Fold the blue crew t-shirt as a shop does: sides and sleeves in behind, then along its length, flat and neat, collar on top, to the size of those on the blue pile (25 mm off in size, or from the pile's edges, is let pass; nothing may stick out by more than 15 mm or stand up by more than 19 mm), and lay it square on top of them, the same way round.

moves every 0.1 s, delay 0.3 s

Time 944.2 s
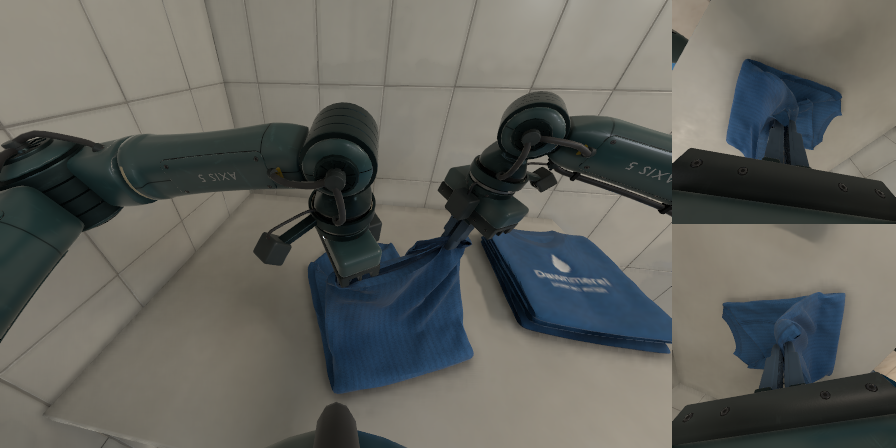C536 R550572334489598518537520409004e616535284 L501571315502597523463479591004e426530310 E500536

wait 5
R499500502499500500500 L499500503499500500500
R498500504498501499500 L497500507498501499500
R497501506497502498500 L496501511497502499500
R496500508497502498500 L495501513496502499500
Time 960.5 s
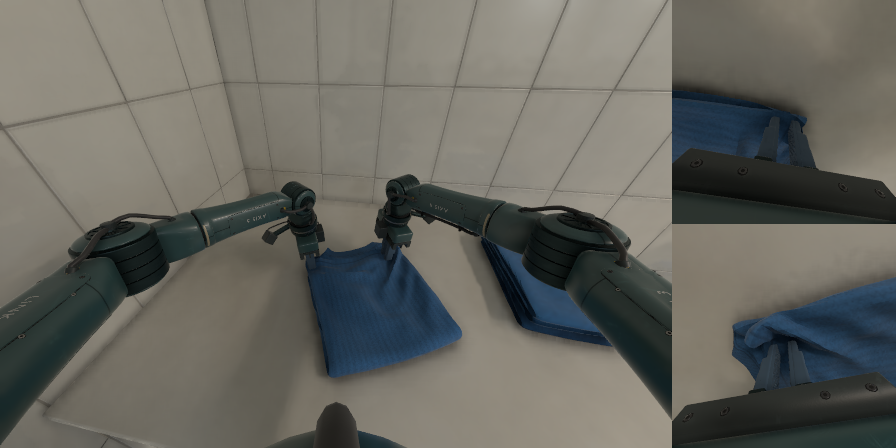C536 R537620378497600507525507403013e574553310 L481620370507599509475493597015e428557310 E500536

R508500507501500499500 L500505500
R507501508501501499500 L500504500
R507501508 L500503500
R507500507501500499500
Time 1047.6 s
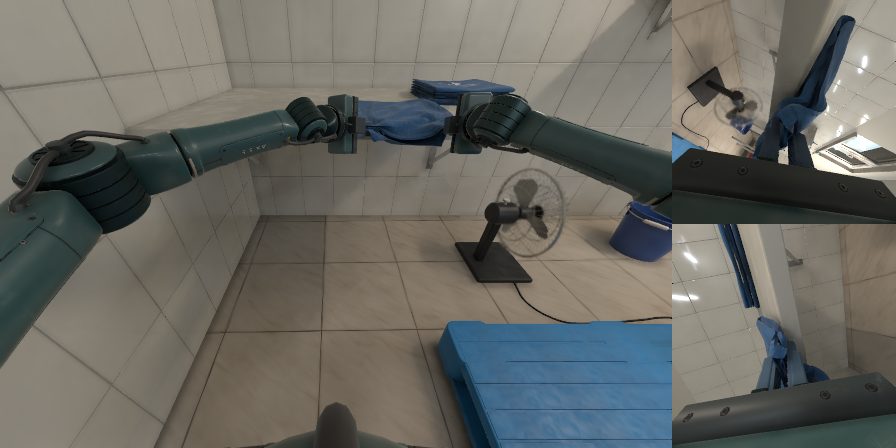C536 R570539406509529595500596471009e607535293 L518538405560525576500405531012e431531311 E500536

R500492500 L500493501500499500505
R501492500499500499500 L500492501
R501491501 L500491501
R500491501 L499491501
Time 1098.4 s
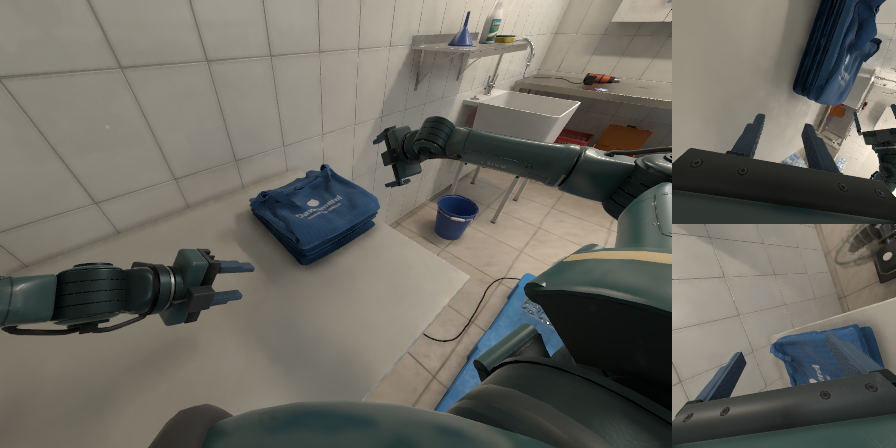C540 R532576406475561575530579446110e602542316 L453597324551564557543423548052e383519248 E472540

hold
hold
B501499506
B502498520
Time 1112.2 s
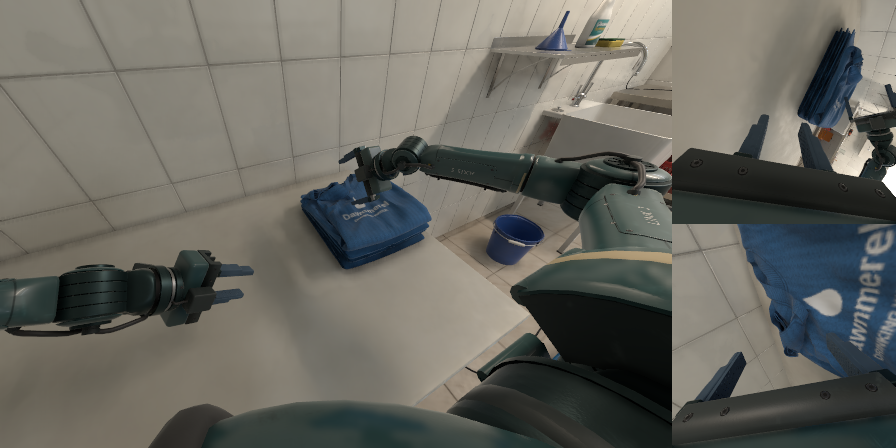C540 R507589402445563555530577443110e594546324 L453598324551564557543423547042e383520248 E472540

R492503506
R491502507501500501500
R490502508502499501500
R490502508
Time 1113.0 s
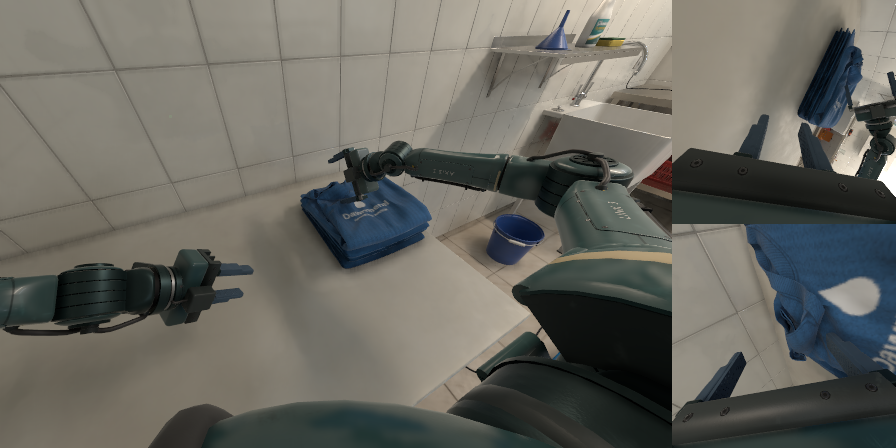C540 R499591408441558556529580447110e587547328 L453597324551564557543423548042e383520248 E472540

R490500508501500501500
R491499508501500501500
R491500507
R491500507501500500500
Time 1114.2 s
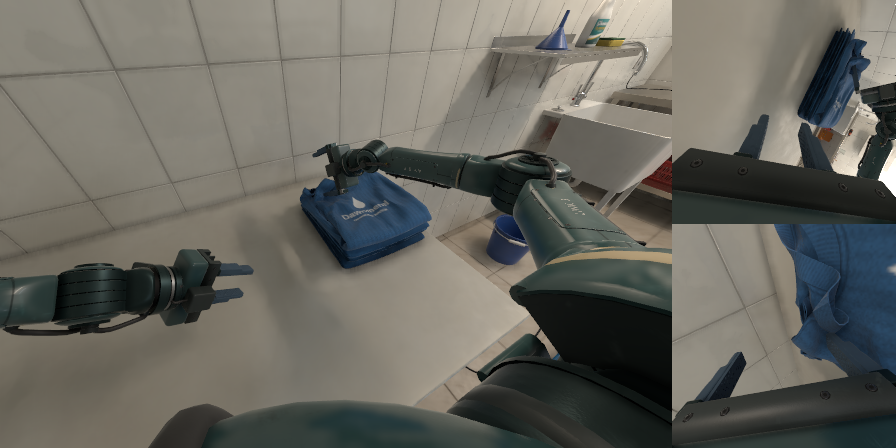C540 R487591418440554558527583451110e573550334 L453597324551564557543423548042e383520248 E472540

R493501506501501500500e491497503
R494501505
R495500504
R497500502
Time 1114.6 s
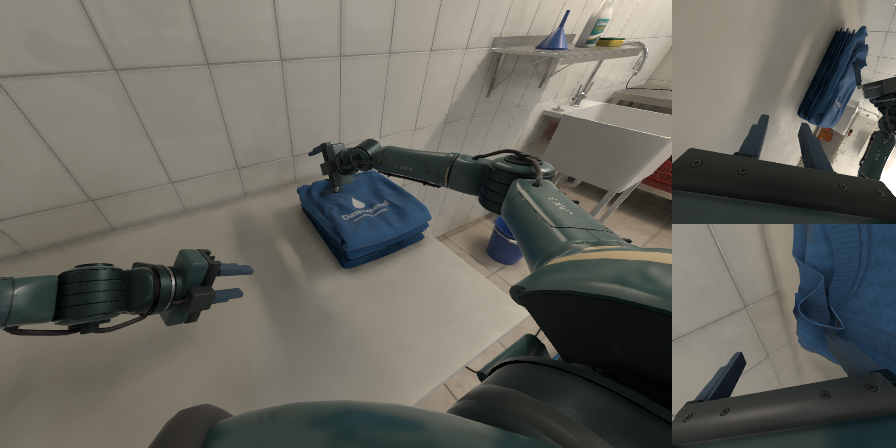C540 R484591420440554559526583451110e569550336 L453597324551564557543423548042e383520248 E472540

hold
hold
hold
hold
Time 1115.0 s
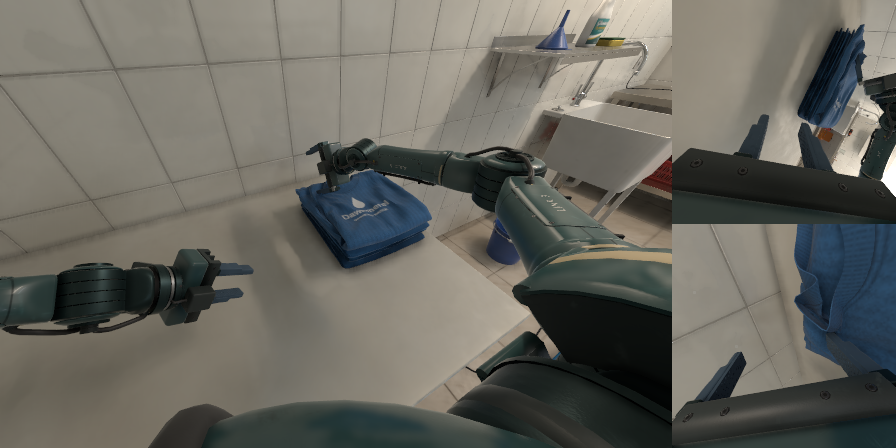C540 R482591421440554559526583451110e567550336 L453597324551564557543423548042e383520248 E472540

R499500504500501499500
R498501508501502499500
R496501510
R497501510501501499500
R497500510501502499500
R497500510502502499500
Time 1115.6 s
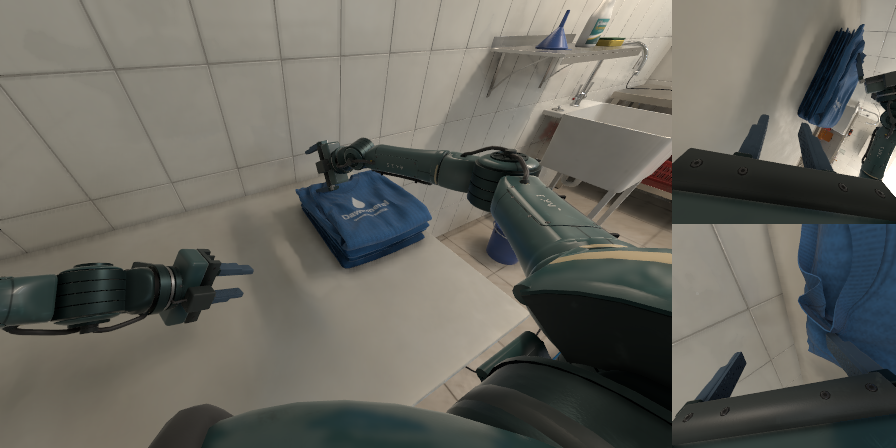C540 R482591424442554561526583451110e564550337 L453597324551564557543423548042e383520248 E472540

R497500511502502500500
R497501511501502500500
R497501511501502499500
R497501511501502499500
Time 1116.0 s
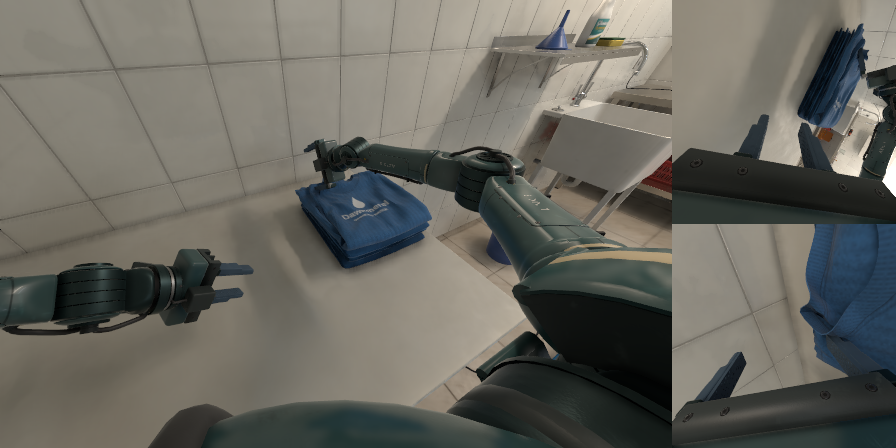C540 R480591429444553564526584452110e559551338 L453597324551564557543423548042e383520248 E472540

R497501511501502499500
R497501511502502499500
R496500511502502499500
R496500511502503500500
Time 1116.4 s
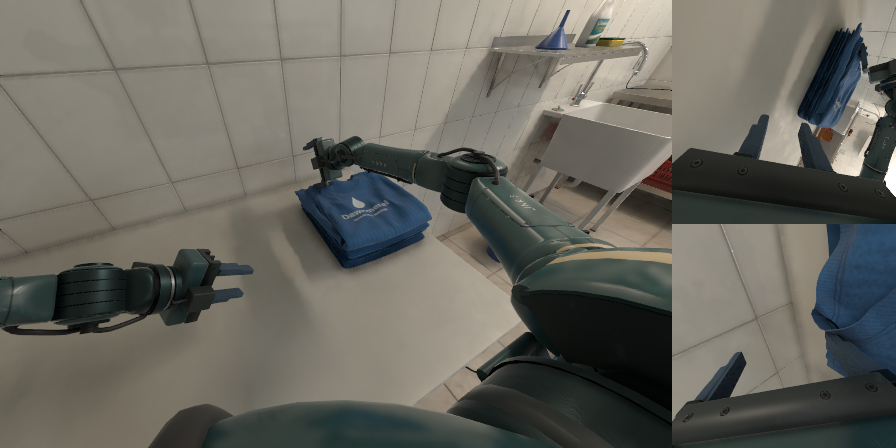C540 R479592434447553566526584453110e553552338 L453597324551564557543423548042e383520248 E472540

R495500510502503500500
R495500510502503499500
R495499509502502499500
R496498508502501500500
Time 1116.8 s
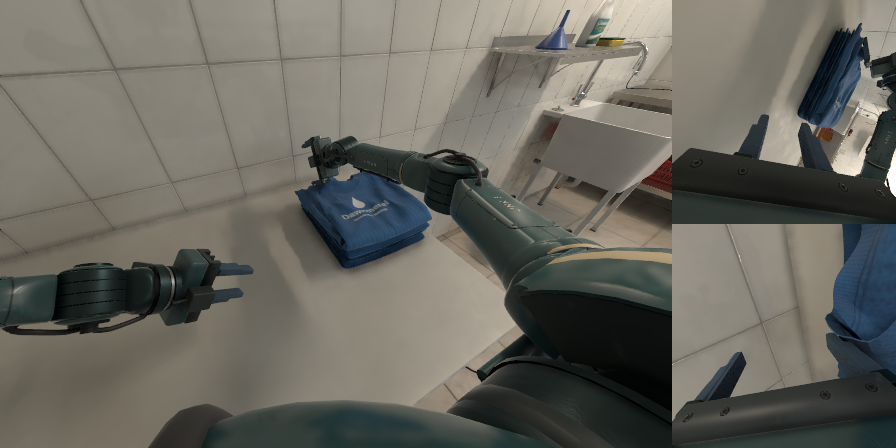C540 R477592438449552569525585454110e546553339 L453597324551564557543423548042e383520248 E472540

R497497507501501500500
R497496505
R498492503
R499489502
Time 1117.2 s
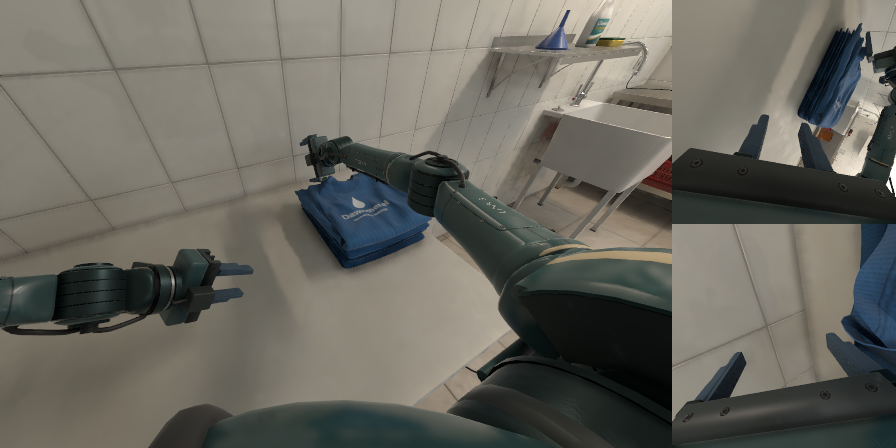C540 R475591442451550571524586456110e539553338 L453597324551564557543423548042e383520248 E472540

R501487501
R502488499499501499500
R505489497498501498500
R505488496498501498500
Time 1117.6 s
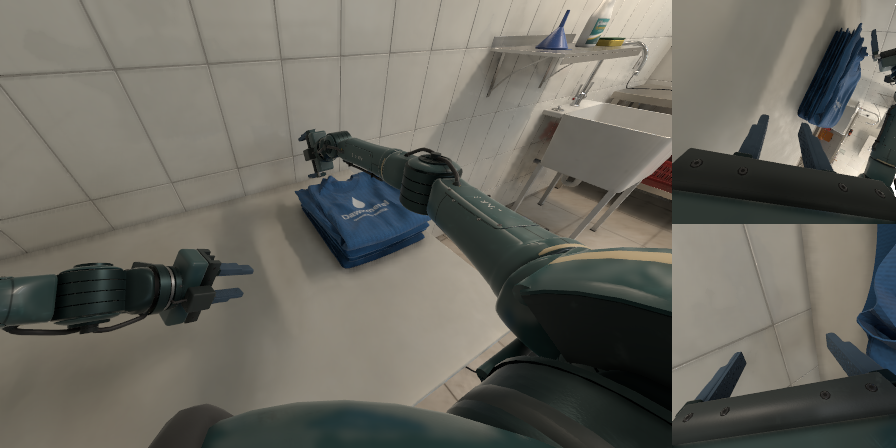C540 R475587443451550571524586456110e537551338 L453597324551564557543423548042e383520248 E472540

R507489495497501497500
R507488494496501497500
R508489493496502497500
R508489493496502497500
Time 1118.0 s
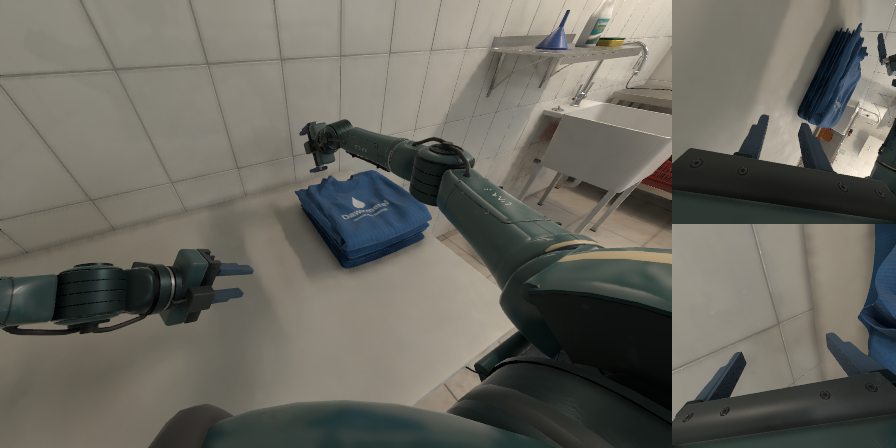C540 R477582441455554571526584452110e542547339 L453597324551564557543423548042e383520248 E472540

R508491493496501496500
R508491493496501497500
R508492493497501497500
R509492493497500497500
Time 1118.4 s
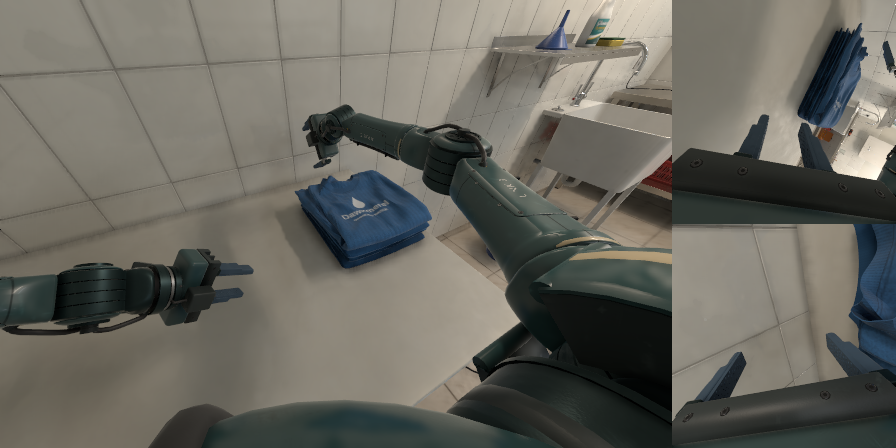C540 R481577438459561568529579447110e546542339 L453597324551564557543423547042e383520248 E472540

R508493493496500498500
R509493494496501498500
R508494493496501497500
R509493492496501497500
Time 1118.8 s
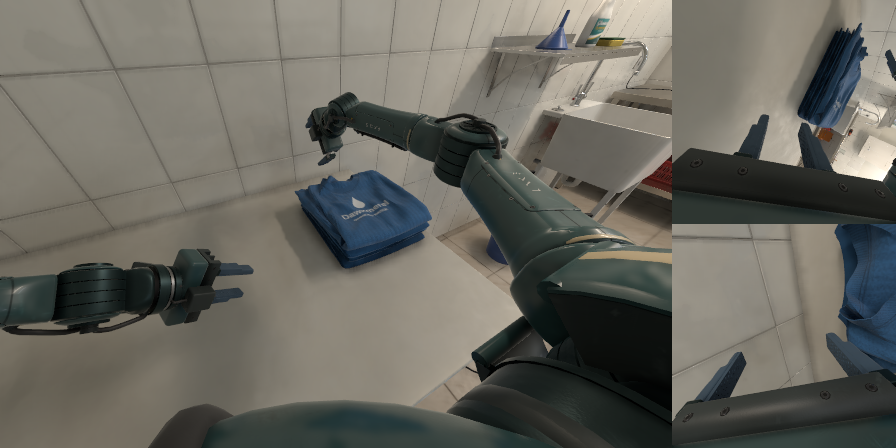C540 R484574435462566565531575442110e550539339 L453597324551564557543423548042e383520248 E472540

R509494492497500498500
R510495493497500498500
R510495492496500497500
R510495492496500497500
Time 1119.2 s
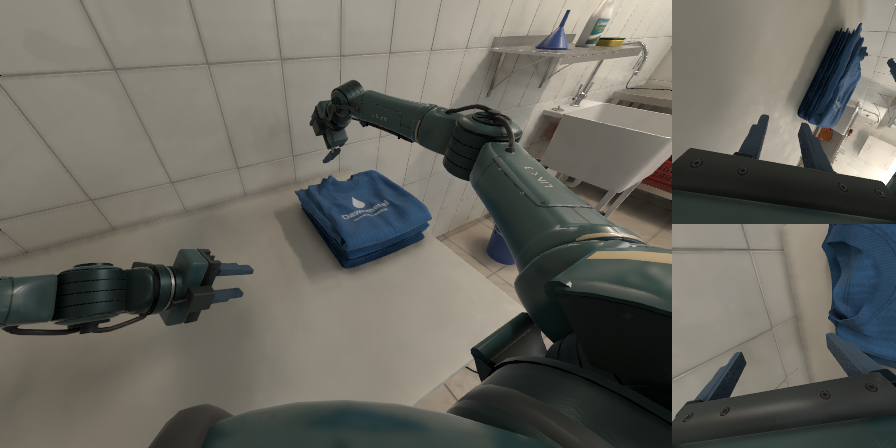C540 R488571432465570562534571438110e554536339 L453597324551564557543423547042e383520248 E472540

R510496492496501497500
R509497493497501498500
R505498495498500499500
hold
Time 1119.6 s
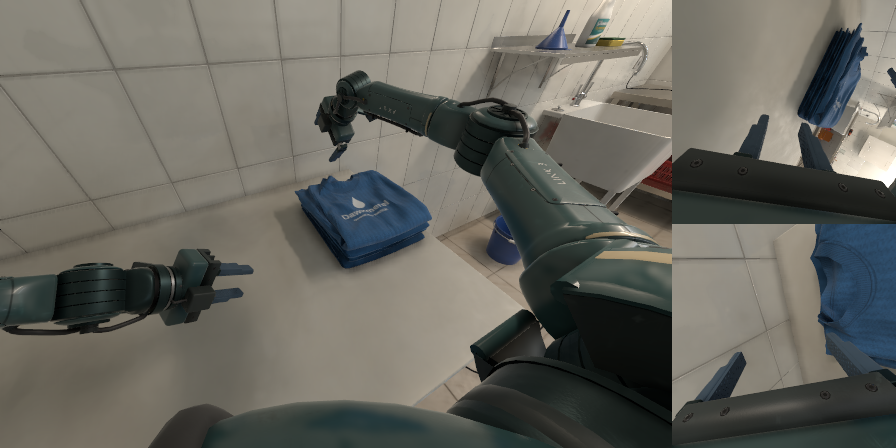C540 R493569428469575558536566434110e557534338 L453597324551564557543423547042e383520248 E472540

hold
hold
hold
hold
hold
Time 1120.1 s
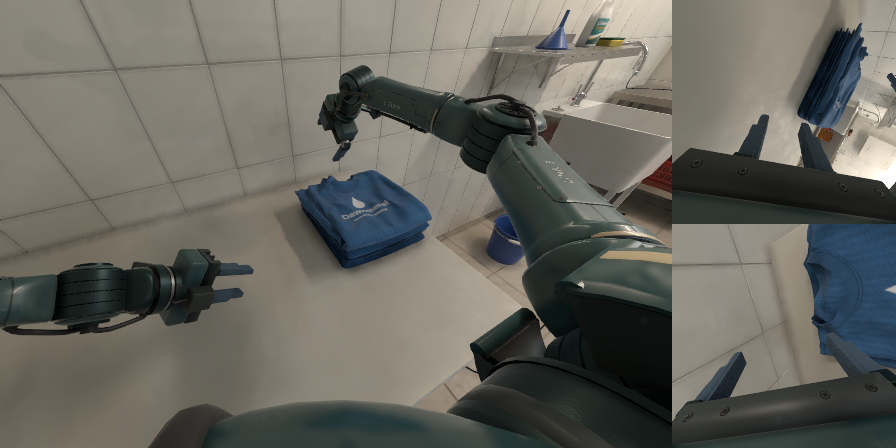C540 R494568427470577557537564433110e558533338 L453597324551564557543423548042e383520248 E472540

R500501500
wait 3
R505500498501498499500
R511501495501496497500
R516501493502495496500
R517501492503494496500
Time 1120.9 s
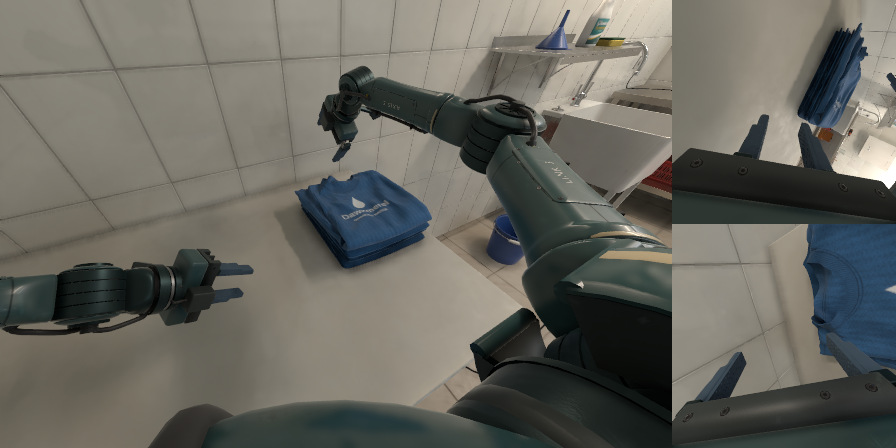C540 R494568427470577557537564433110e559533338 L453597324551564557543423548042e383520248 E472540

R520502491503493495500
R522502491503493494500
R523502490503492494500
R524501489503491494500e526499490
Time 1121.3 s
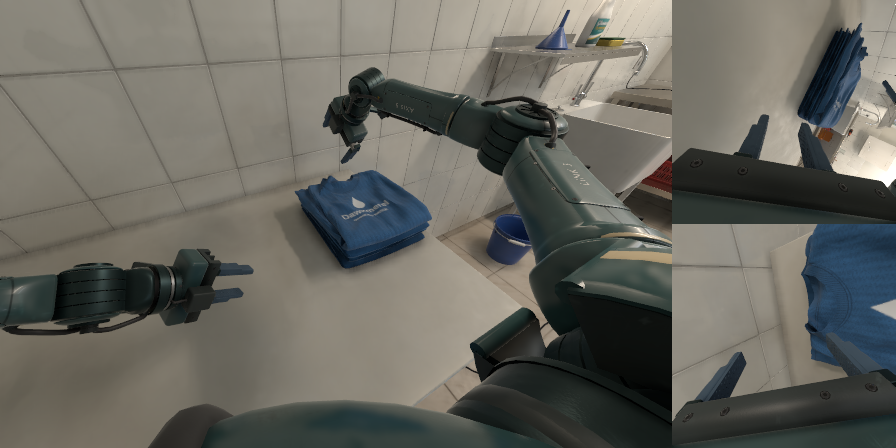C540 R501569423469576557546564439110e568534336 L453597324551564557543423548042e383520248 E472540

R526501488503490493500e526499489
R527502488504490492500e526499487
R527503488504490492500
R526502487504489492500
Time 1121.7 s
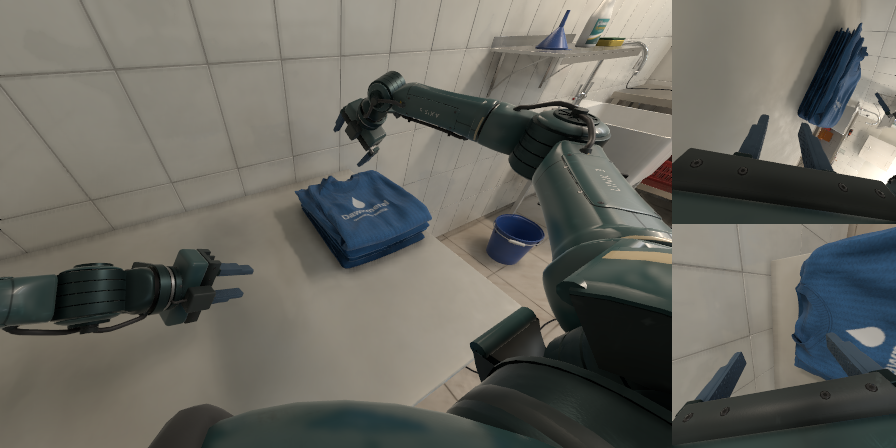C540 R512570419469577557560562449110e580534332 L453598324551564557543423547042e383520248 E472540

R526502487504489492500
R526503487505489492500
R525502488505488491500
R524502488504488491500
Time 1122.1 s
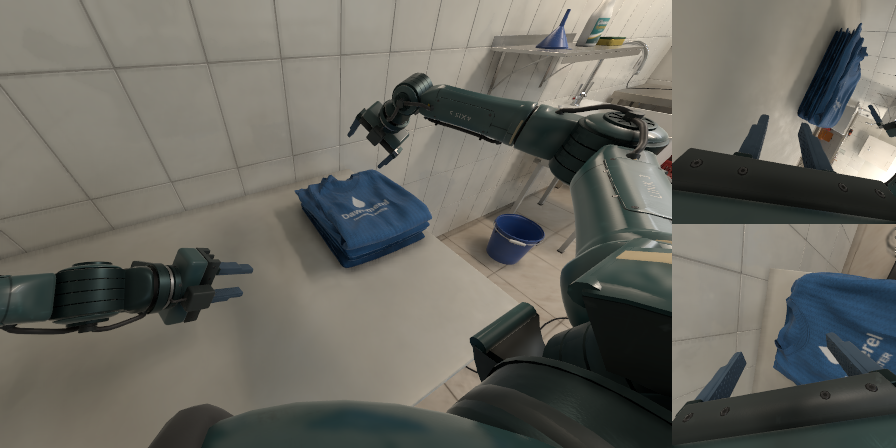C540 R523570413470577557574556464110e591534326 L453597324551564557543423547042e384519248 E472540

R523502488504488491500
R522502489505488491500
R520502490505488491500
R519502490505488491500
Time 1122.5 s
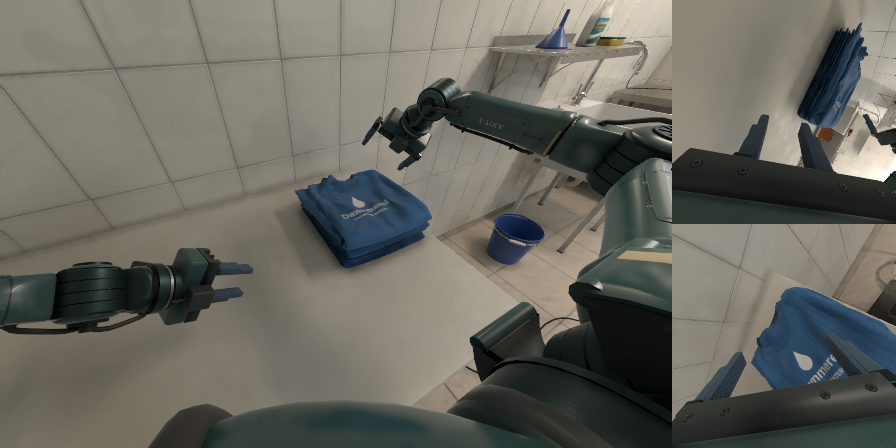C540 R534571407469577556586548482110e600536319 L453597324551564557543423547042e384519248 E472540

R519502490505488491500
R519502490504489491500
R517502491504489492500
R515502491504489492500
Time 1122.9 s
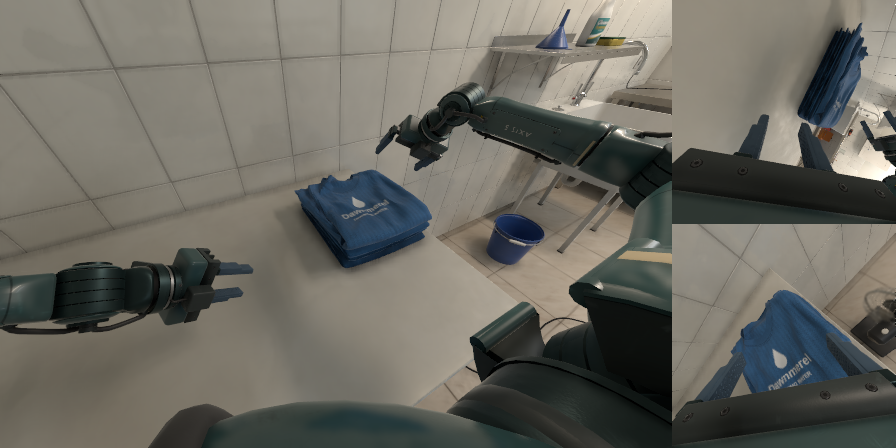C540 R543572403469576557593536502110e606538312 L453597324551564557543423547042e384519248 E472540

R514502492504490492500
R513502493504490492500
R512502493504490493500
R511501493504491493500
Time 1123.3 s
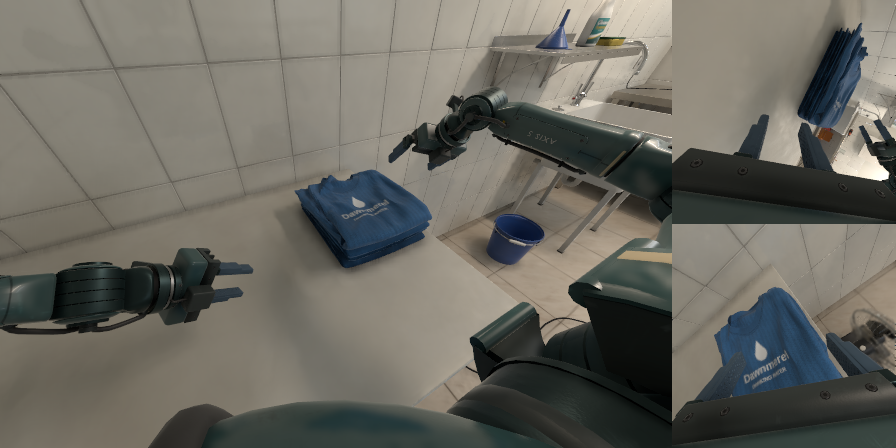C540 R550573399469577557595523520110e610539306 L453597324551564557543423548042e384519248 E472540

R510501494503492494500
R508501495503492494500
R507501496503493495500
R506501497502494495500
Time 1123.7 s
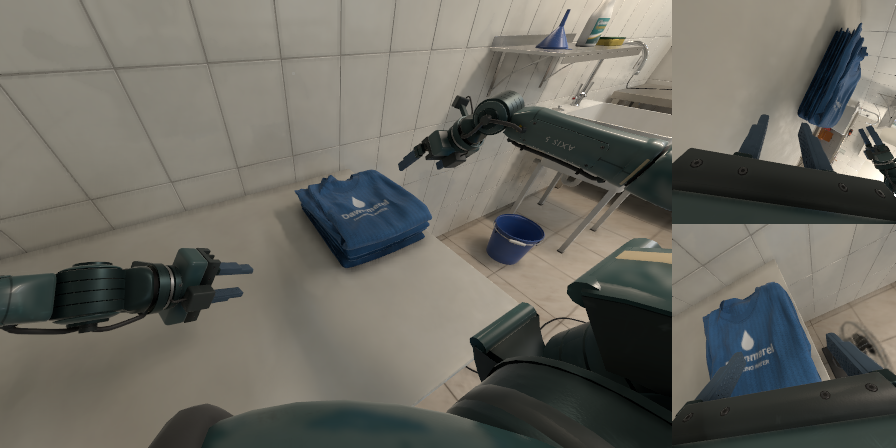C540 R556573396470576557593511535110e613541302 L453597324551564557543423547042e384519248 E472540

R504501497502495496500
R503501498502496497500
hold
R501500499500499499500
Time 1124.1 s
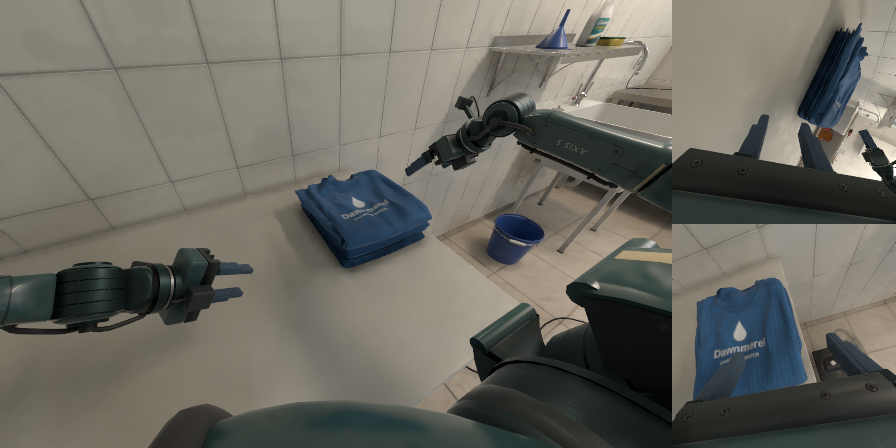C540 R558574394470577557589502545110e615541300 L453597324551564557543423547042e384519248 E472540

hold
hold
R502501502499502502500
R505502504498504503500
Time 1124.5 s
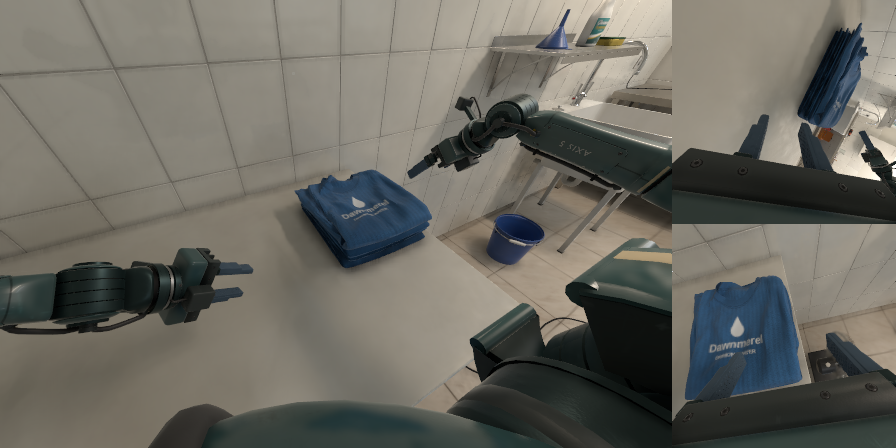C540 R559574393470577557588499548110e615541299 L453597324551564557543423548042e384519248 E472540

R507503505497506504500
R509502505497507505500
R510503506496507506500
R511504507495508506500
